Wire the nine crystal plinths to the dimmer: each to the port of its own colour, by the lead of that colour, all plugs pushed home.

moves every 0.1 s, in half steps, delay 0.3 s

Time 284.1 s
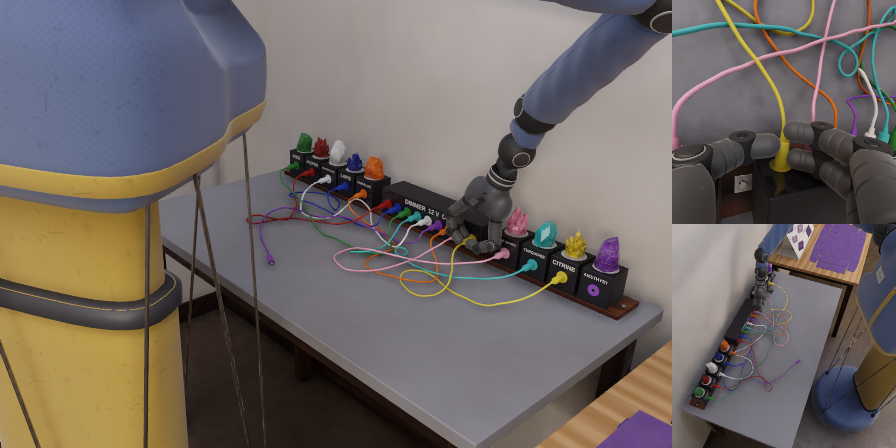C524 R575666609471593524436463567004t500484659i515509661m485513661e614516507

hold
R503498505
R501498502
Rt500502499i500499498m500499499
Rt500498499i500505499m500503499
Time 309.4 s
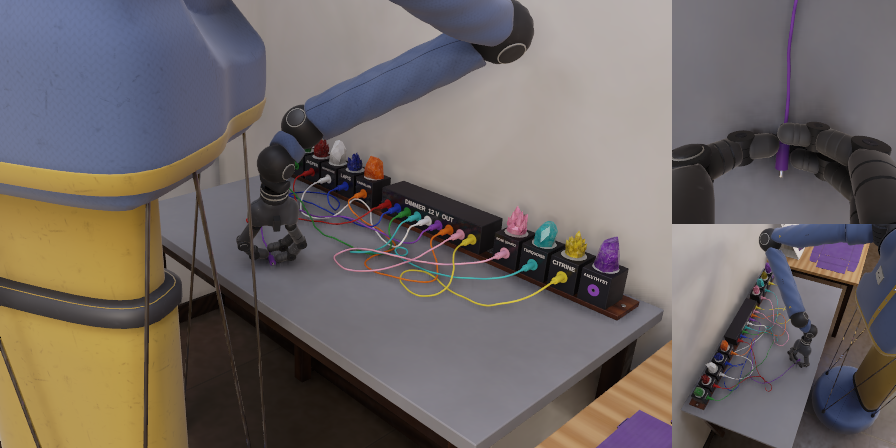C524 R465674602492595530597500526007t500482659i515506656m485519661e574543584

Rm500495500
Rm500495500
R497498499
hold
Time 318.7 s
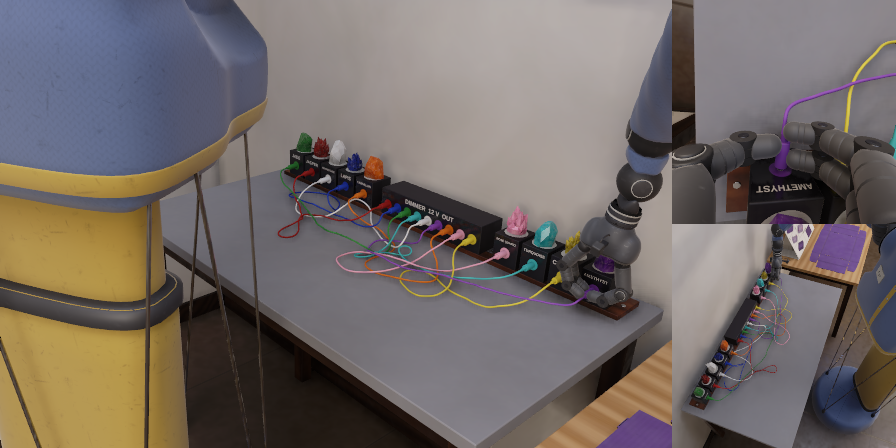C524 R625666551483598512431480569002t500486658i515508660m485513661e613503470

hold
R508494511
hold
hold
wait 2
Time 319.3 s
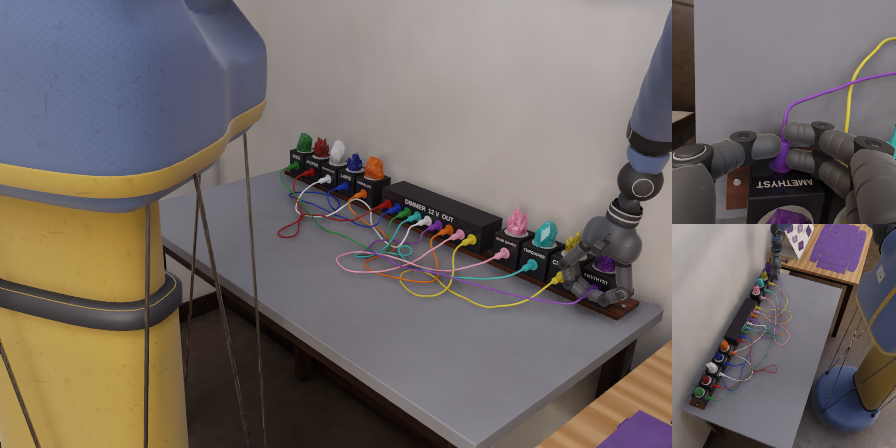C524 R625666551483598511431480569002t500486658i515508660m485513661e613503471

R507494508
R503494505
Rt500516489i500488492m500486491
R503494505t500504496i500501497m500497496
Rt500494500i500510500m500506499
Rt500493501i500511501m500506499
Rt500493501m500507500
Rt500497501i500504501
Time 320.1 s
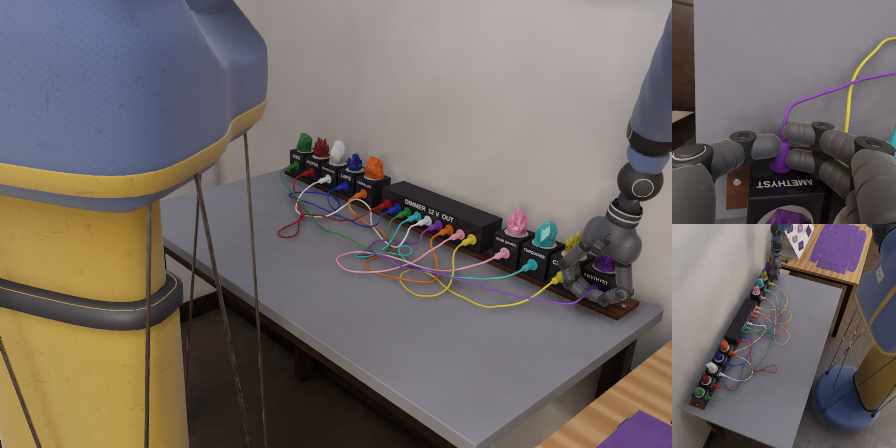C524 R625666551483598511431480569003t500486658i515509659m485514661e613503471

Ri500501500m500506501
R499492503t500501500
R500478500
R500460496t500496500i500504500m500507501
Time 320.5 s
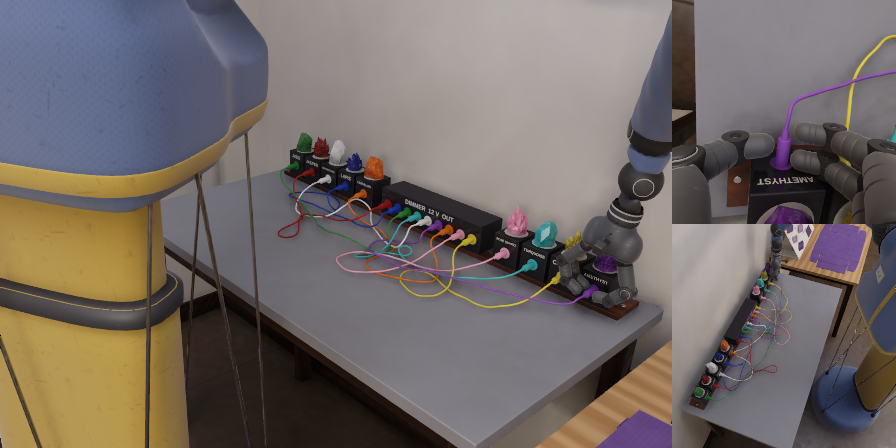C524 R626666552483598512431480569018t500478658i515520660m485518659e613502470

R494440485496502497500t500487501i500512500m500515500
R481428474494502494500t500483505i500520509m500526508
R455428458492500489500t500481514i500519516m500519516
R436432448490500485500t500475516i500525515m500520515
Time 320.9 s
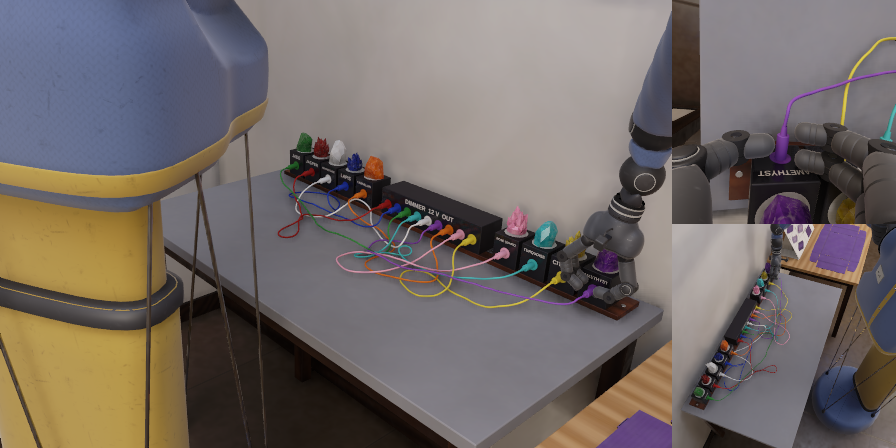C524 R626661551484598511431480569024t500477659i515522660m485525660e612499465

R428444446490500485500t500474511i500525508m500519508
R430456451489498488500t500473504i500528503m500522503
R439468458491498491500t500473501i500528501m500523501
R450476466494500494500t500473500i500528500m500525501
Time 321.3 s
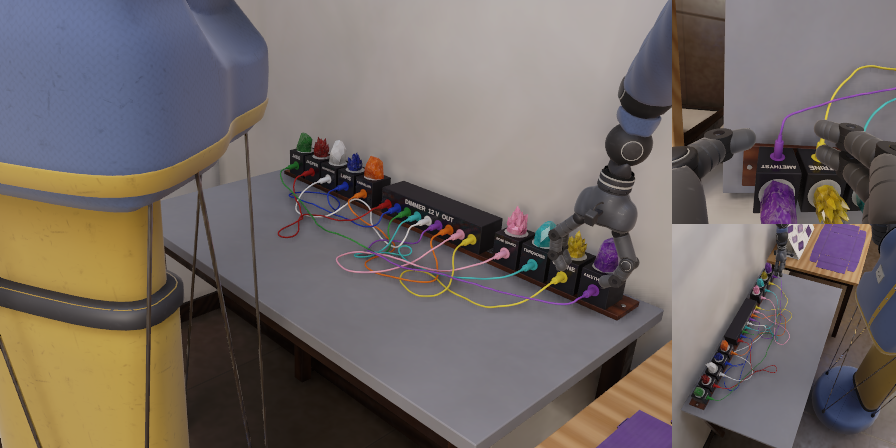C524 R618648543492599506430490571072t500454672i515546675m485550675e609494454

R460482472t500483500m500515501e491496475
R470484478m500510499e492498477
R483490489t500497499i500501500e496500488
hold
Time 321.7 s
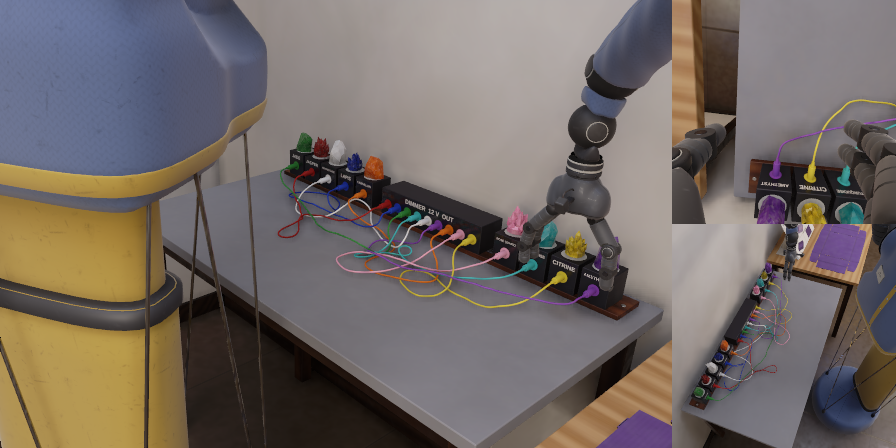C524 R605640534500600501429500571142t500417677i515583679m485580679e606491445

hold
Rt500499500m500501500
hold
hold
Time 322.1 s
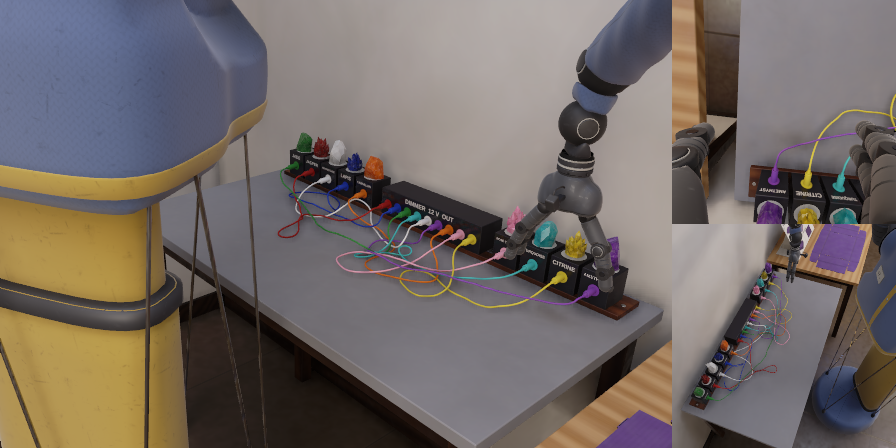C524 R601638531500600500429500571152t500409676i515591678m485590678e604490442

hold
hold
hold
hold
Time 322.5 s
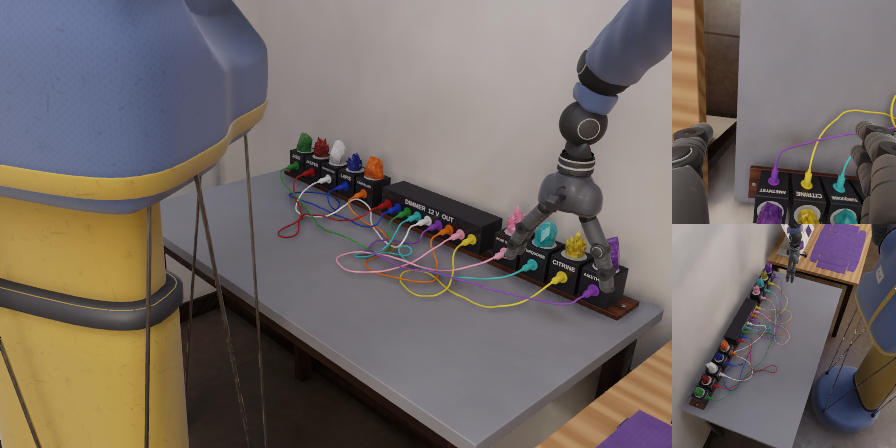C524 R601639531500600500429500571152t500408676i515591678m485591678e604490442

hold
hold
hold
hold
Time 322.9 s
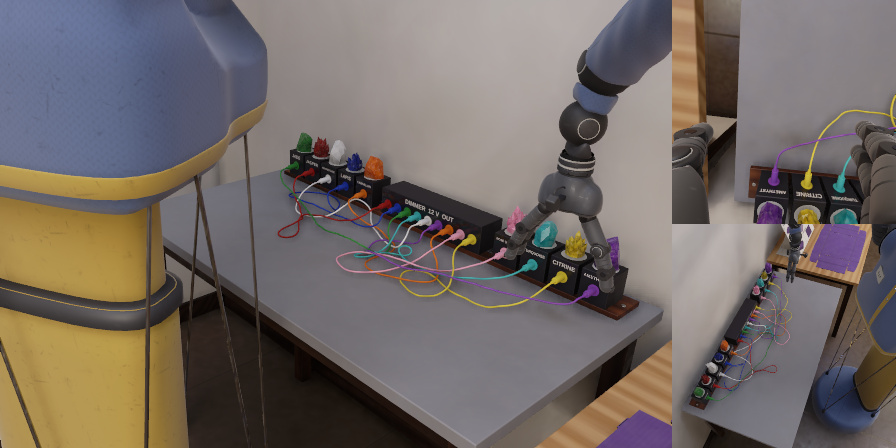C524 R601639531500600500429500571152t500408676i515591678m485591678e604490442

hold
hold
hold
hold
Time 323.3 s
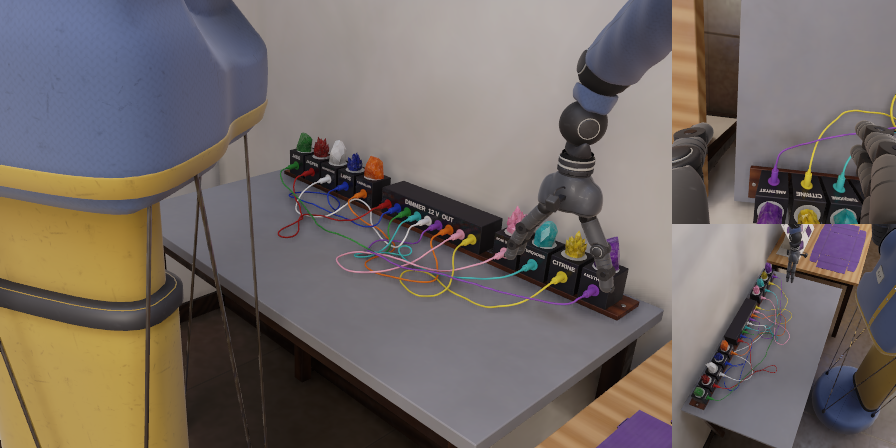C524 R601639531500600500429500571152t500408676i515591678m485591678e604490442

done
